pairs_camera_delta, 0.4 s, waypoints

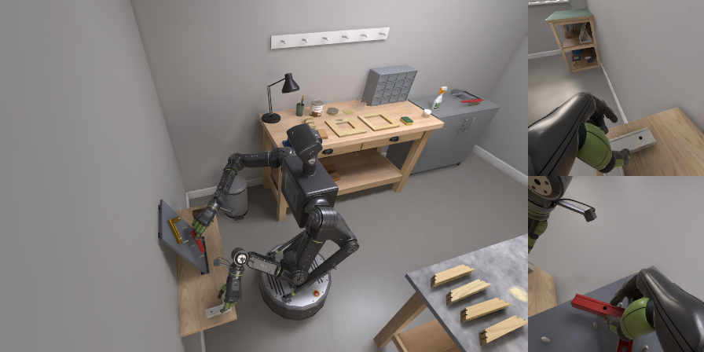R -320 292 1220, -50 86 3, -5 1 -100, 7, tips 16 31 124, 17 60 126, 6 45 63, -10 43 56, -22 41 51. L -189 557 1110, -52 73 44, -29 -64 71, 30, tips 14 -16 124, 15 -78 125, 6 -43 74, -10 -40 66, -22 -39 60. Base. Camera 1227, 0 -75 -66

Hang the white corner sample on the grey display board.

R: position x=+1 y=+12 z=+13 rotation rx=-0.4 ry=-1.0 rz=+1.2 grip=-7 thumb thumb_x=+1 thumb_y=+15 thumb_z=-5 index index_x=+2 index_y=-15 index_z=-5 middle middle_x=+0 middle_y=+0 middle_z=+0 ring ring_x=+0 ring_y=+0 ring_z=-1 little little_x=+0 little_y=+0 little_z=+0 | L: position x=-10 y=+22 z=+17 rotation rx=+0.5 ry=+0.0 rz=+0.0 grip=-1 thumb thumb_x=+0 thumb_y=-3 thumb_z=+0 index index_x=+0 index_y=+2 index_z=+0 middle middle_x=-1 middle_y=+0 middle_z=-1 ring ring_x=+0 ring_y=+0 ring_z=+0 little little_x=+0 little_y=+0 little_z=+0
